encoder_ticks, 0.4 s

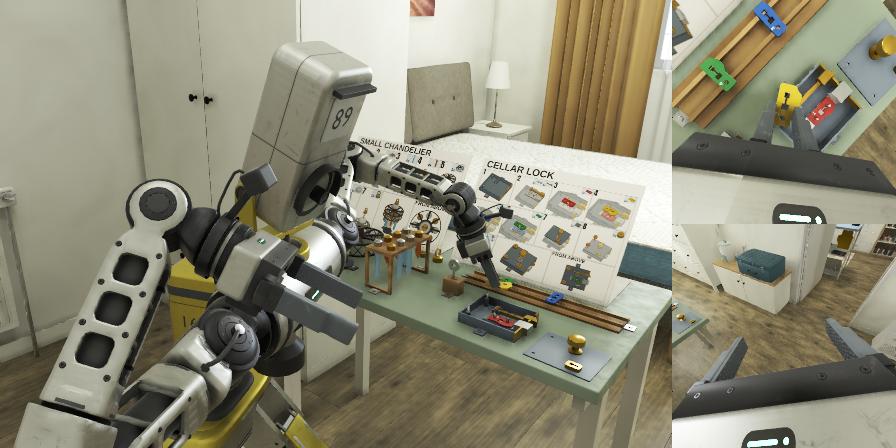R joints 48 88 39 139 -70 100 33, 252 -294 371, 90 13 -42, 24 -95 22, 110. L joints 45 113 -52 121 -90 54 27, 359 476 77, 44 7 -89, 16 -99 0, 23. Torso joints 233. Base. Camera 409 -784 652, -31 89 -34, 95 33 0
2594,3048,2492,3626,1255,3184,2428,110,2565,3333,1459,3425,1022,2665,2352,23,233,0,0,2048

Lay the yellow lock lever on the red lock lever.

2594,3047,2492,3626,1255,3185,2428,110,2570,3264,1446,3425,1106,2641,2043,15,233,0,0,2048
